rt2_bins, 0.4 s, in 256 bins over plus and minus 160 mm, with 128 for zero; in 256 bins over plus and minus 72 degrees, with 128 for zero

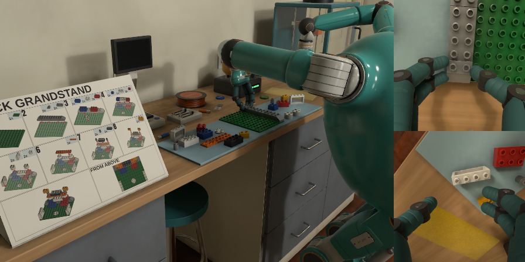R 442 -310 101, 0 0 -100, 66 75 0, 57, tips 0 -38 146, 12 37 146, -12 36 147. L 532 -30 39, -30 -1 -95, -1 100 -1, 25, tips 0 21 145, 12 -21 146, -12 -21 147. Base. Camera -320 1129 494, 65 -67 -37, -72 -70 0

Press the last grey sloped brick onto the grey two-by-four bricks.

0 128 128 128 128 128 128 138 128 128 128 128 128 128 128 128 128 128 127 119 128 128 128 234 128 128 128 128 128 128 128 128 128 128 128 128
